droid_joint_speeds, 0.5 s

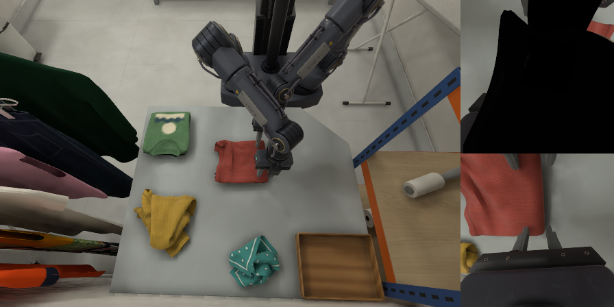R joints -15 48 18 77 -43 72 -137, 542 -50 45, 10 -14 -98, -5 99 -15, 34. L joints -47 35 -6 109 -39 34 74, 427 -53 44, 38 -12 -92, 4 -99 15, 34. Torso joints 385. Base. Camera 830 -150 817, -42 -3 -91, -3 100 -2

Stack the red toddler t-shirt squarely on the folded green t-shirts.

[0.01, 0.03, -0.02, 0.05, -0.02, -0.08, 0.03, 0.69, -0.02, 0.07, -0.05, 0.03, -0.05, -0.10, 0.07, 0.69, 0.000, 0.000, 0.000, 0.000]
